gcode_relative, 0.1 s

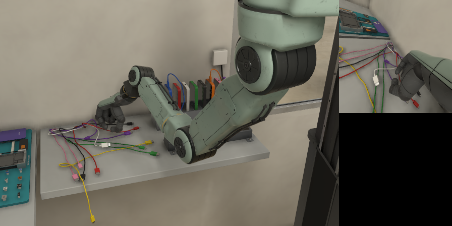R 478 -561 886, 8 10 -99, 78 -62 0, 6, tips 22 38 129, 24 75 131, 8 53 90, -14 48 80. Camera 285 672 1612, -2 -88 -47, -100 2 -1

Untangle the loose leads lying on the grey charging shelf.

G91 G1 X0.9 Y5.5 Z1.2 A0.1 B-0.1 C-4.9 S6.3
